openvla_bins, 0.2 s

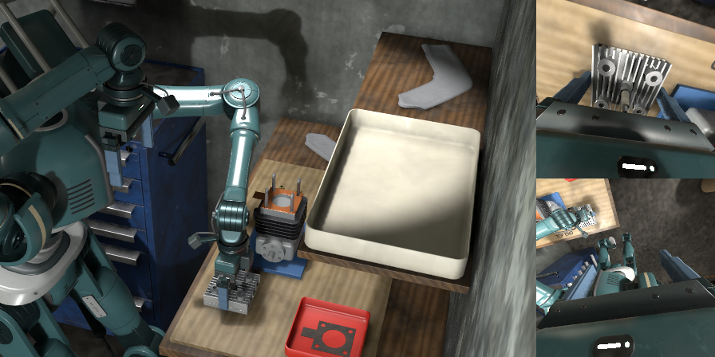R -230 -34 1229, -3 80 60, -29 57 -77, 110. L -83 250 1677, -3 81 59, 28 -56 78, 110. Base. Camera 1240, 3 -80 -60

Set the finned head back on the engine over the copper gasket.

128 128 128 128 128 128 255 128 131 130 128 128 128 255 128 128 128
